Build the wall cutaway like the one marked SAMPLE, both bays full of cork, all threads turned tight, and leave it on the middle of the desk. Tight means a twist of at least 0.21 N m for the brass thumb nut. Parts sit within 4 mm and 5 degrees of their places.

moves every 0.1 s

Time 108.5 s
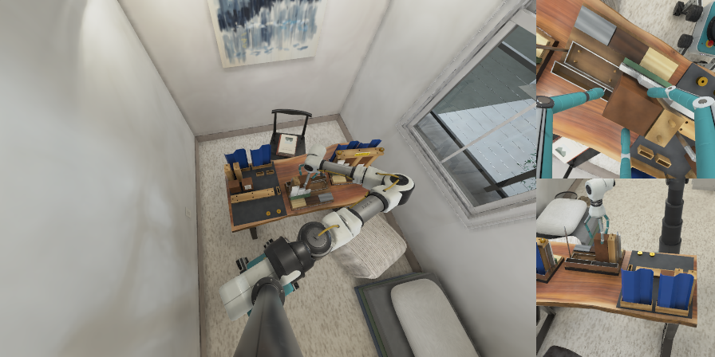C562 R563760381500600500402500480078t500455700i539522700m460523700e620655316

R496478498
R485472497
R471474495t500499500i501500500
R452480496
R435486497501500500500
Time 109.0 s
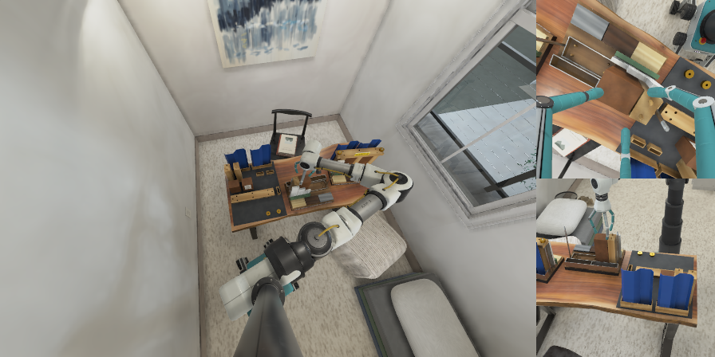C562 R552750381500600501402500480078t500454700i540522700m460523700e618654319

R425491502502500500500
R420495507503500501500e460501551
R418497513503500501500e452499554
R418498518503500501500e446498553
R418498520503500501500e440499551
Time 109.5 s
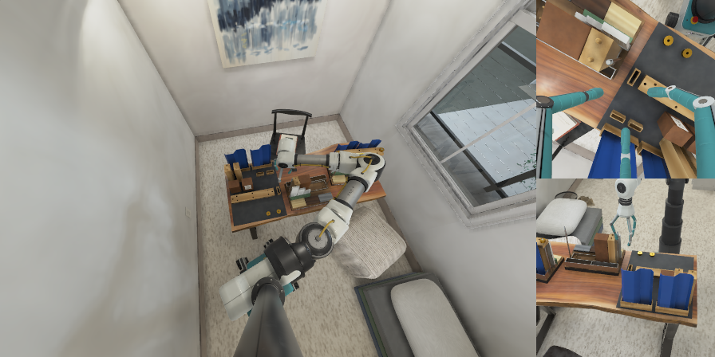C562 R520749386500600504402501480078t500454700i540522700m460523700e601655340

R418499522503500501500
R418498523504500501500
R418499523504500502500
R418499523
R419500523503500502500e427503527
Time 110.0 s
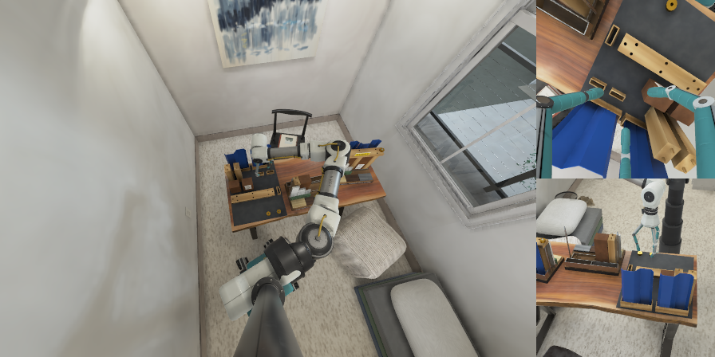C562 R486750397499600508402500480078t500454700i540522700m460523700e573656358

R419501523503500501500
R421502522504500501500
R428505519
R438509516
R456514512502500501500
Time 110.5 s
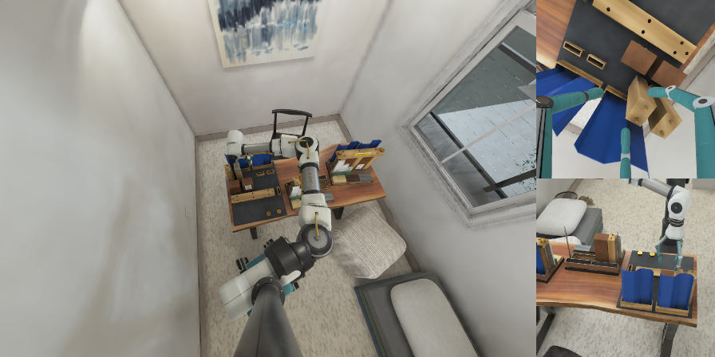C562 R456752406498599511402501480078t500454700i540522700m460523700e543659365

R471516508
R486512503
hold
hold
hold
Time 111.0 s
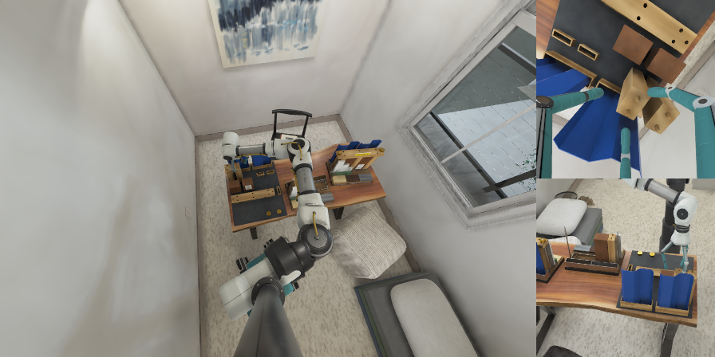C562 R451756408498599512402500480078t500454700i540522700m460523700e536662365

hold
hold
R499507499500501500500
R499515499t500503500i497499500m503499500e495506499
R499521499t500508500i492496500m507496500
R499519499t500512500i489494500m511494500
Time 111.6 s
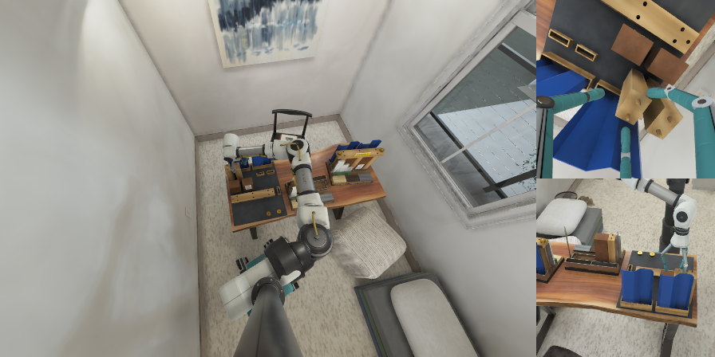C562 R451761408498599512402500481071t500458700i536521700m464521700e535663365

R499513498t500512500i489494500m511494500
R498506497t500512500i501501500m500500499
R497502497t500501499i495499498m505499498
R496501496t500503498i488495497m513495497
R496499496t500508497i480490496m521490496
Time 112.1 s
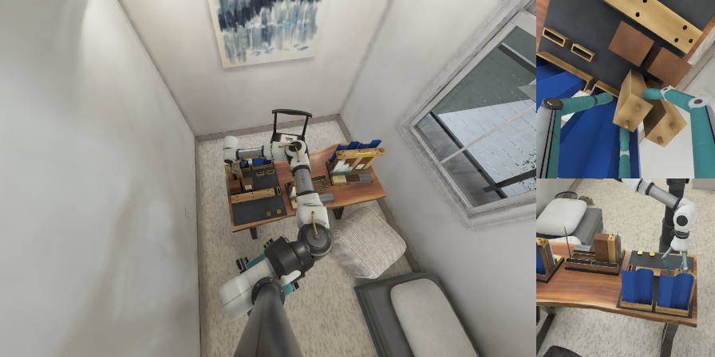C562 R450764408498599512402500481057t500471699i533517699m466517699e533665365

R496499496t500512497i477489495m524489495
R497498497
R497499497
hold
hold
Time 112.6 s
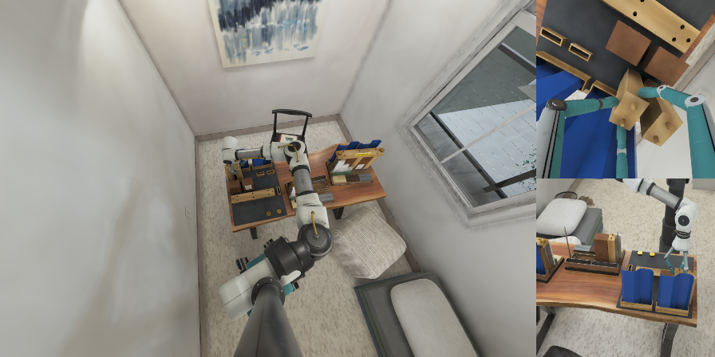C562 R449764407498599512402500481046t500481696i532510699m467511699e532665364

hold
R503490498
R509482498
R524476500
R541477503
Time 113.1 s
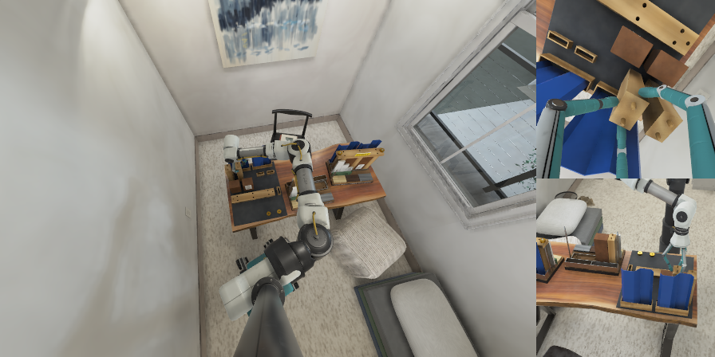C562 R454760407498599512402500481046t500481696i532510699m467511699e537663365

R561480506e555487499
R573483508e564487495
R581486506e572488489
R583487503i477496495e572491484
R584488500e573492478
